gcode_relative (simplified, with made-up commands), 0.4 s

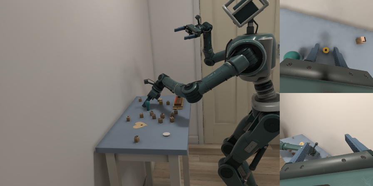R 442 -70 432, 69 71 -10, 68 -60 43, 110. L 643 173 20, 65 13 -75, 18 -98 -1, 44. Base. Camera 51 1494 503, 41 -87 -27, -91 -40 -10

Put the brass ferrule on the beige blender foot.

T2 G91 G1 X2.0 Y0.6 Z-2.9 A0.1 B-0.2 C0.0 S44.1
